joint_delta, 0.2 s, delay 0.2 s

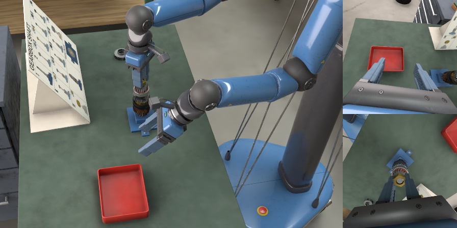R joints -29 39 60 0 -99 67, 585 61 180, 0 0 -100, 62 79 0, 27. L joints 17 8 99 19 -69 152, 614 309 188, 66 -11 -74, -17 -99 0, 74. Torso joints 845. Base. Camera 740 1129 1155, -16 -67 -72, -98 21 3

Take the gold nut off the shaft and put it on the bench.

R499499499499502034490 L500500500500501500500 B500500500
